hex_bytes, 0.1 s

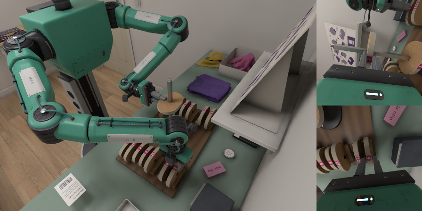R 22 645 347, 0 100 0, 82 0 -57, 24. L -14 522 581, 81 0 -58, 0 100 0, 15. Base. Camera 776, -5 69 73, 100 7 0

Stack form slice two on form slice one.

800800800800800800C7C7FA9137FF800800800ED4800800800
